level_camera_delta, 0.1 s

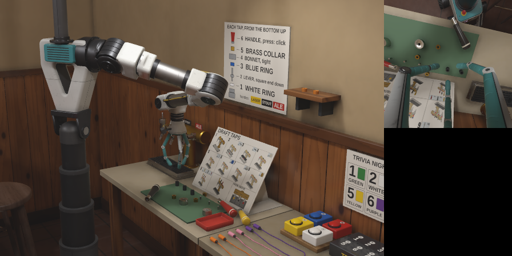R -67 740 2197, 0 100 0, -24 0 97, 51, tips 0 -32 200, 28 16 199, -28 16 200. Base. Camera 882, 0 25 97, 100 0 0

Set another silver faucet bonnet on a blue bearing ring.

R511531438500480500499t500500500i500500500m500500500 B500500500
